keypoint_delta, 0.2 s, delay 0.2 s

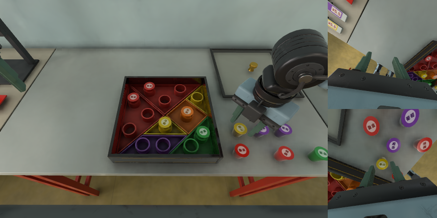R 213 365 205, 0 100 0, 65 0 -76, 44. L -341 243 219, 1 100 0, 91 -1 41, 60. Base. Head 0 55. Camera 421, 0 82 58, 100 0 0

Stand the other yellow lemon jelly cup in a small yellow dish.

R500502500 L500500500 B500500500 E499500
